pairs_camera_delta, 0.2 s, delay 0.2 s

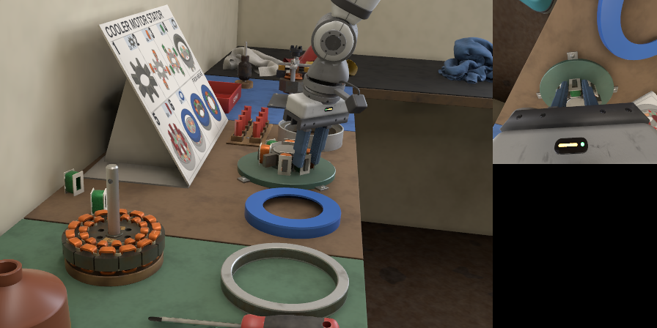R 108 -11 1025, -15 87 47, -81 16 -56, 27. Camera 382, 5 -94 -34

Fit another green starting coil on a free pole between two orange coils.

position x=-7 y=-34 z=-21 rotation rx=+0.0 ry=-0.5 rz=-0.1 grip=+9
